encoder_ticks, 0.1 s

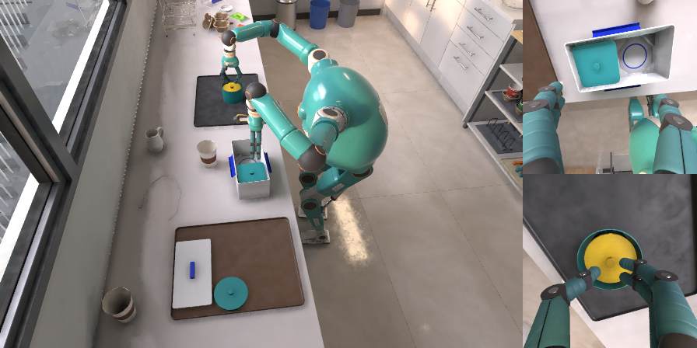R joints 109 77 -67 97 101 -96 59, 529 -267 948, 0 1 -100, 98 -20 0, 26, tips 0 -22 145, 12 21 147, -12 21 146. L joints 127 104 -66 121 -58 107 -38, 362 325 1064, 0 0 -100, 0 -100 0, 126, tips 0 75 145, 12 -74 147, -12 -74 147. Torso joints 384. Base. Camera 294 1339 2025, 3 -66 -75, -100 -5 0
3293,2921,1286,3155,3195,951,2718,26,0,-22,145,12,21,147,-12,21,146,3488,3232,1299,3426,1384,3271,1613,126,0,75,145,12,-74,147,-12,-74,147,384,0,0,2048

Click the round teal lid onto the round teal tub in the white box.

3323,2917,1301,3133,3212,909,2714,26,0,-22,145,12,21,146,-12,21,146,3487,3232,1298,3426,1384,3271,1613,126,0,75,145,12,-74,147,-12,-74,147,384,0,0,2048
